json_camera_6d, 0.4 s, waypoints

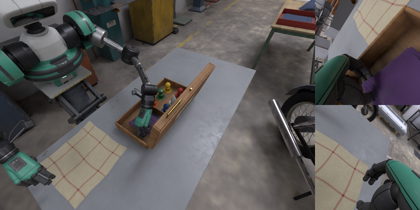R -434 270 567, 6 65 76, 81 41 -42, 42, tips 15 19 125, 24 75 125, 6 76 125, -10 40 66, -21 39 59. L -61 135 749, 25 74 63, 58 -63 51, 21, tips 15 -29 124, 24 -65 125, 6 -65 125, -10 -41 64, -21 -39 59. Base. Camera 681, -5 -66 -75
{"right": {"position": [-0.434, 0.270, 0.567], "rotation": [0.586, -0.637, 0.501, 0.808, 0.412, -0.422], "gripper": 0.042, "thumb": [0.015, 0.019, 0.125], "index": [0.024, 0.075, 0.125], "middle": [0.006, 0.076, 0.125], "ring": [-0.010, 0.040, 0.066], "little": [-0.021, 0.039, 0.059]}, "left": {"position": [-0.061, 0.135, 0.749], "rotation": [-0.772, -0.238, 0.589, 0.583, -0.633, 0.509], "gripper": 0.021, "thumb": [0.015, -0.029, 0.124], "index": [0.024, -0.065, 0.125], "middle": [0.006, -0.065, 0.125], "ring": [-0.010, -0.041, 0.064], "little": [-0.021, -0.039, 0.059]}, "base": [0.000, 0.000, 0.000]}

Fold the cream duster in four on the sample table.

{"right": {"position": [-0.434, 0.269, 0.567], "rotation": [0.586, -0.637, 0.502, 0.808, 0.412, -0.421], "gripper": 0.041, "thumb": [0.015, 0.019, 0.124], "index": [0.024, 0.075, 0.125], "middle": [0.006, 0.076, 0.125], "ring": [-0.010, 0.041, 0.065], "little": [-0.021, 0.039, 0.059]}, "left": {"position": [-0.066, 0.109, 0.719], "rotation": [-0.827, -0.187, 0.530, 0.505, -0.660, 0.556], "gripper": 0.020, "thumb": [0.015, -0.029, 0.124], "index": [0.023, -0.065, 0.126], "middle": [0.006, -0.065, 0.125], "ring": [-0.010, -0.040, 0.066], "little": [-0.021, -0.039, 0.060]}, "base": [0.000, 0.000, 0.000]}
